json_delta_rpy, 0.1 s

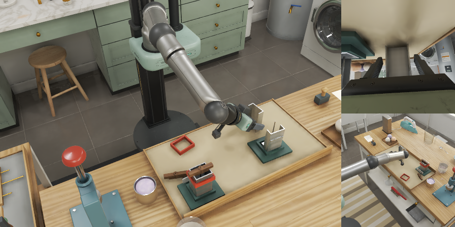R 715 87 48, -9 78 -62, -99 -12 0, 76. Base. Camera 1377 -509 898, -68 28 -68, 43 90 -6

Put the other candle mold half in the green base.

{"arm": {"position": {"x": -0.1, "y": 0.0, "z": 11.3}, "grip": 0.73}}
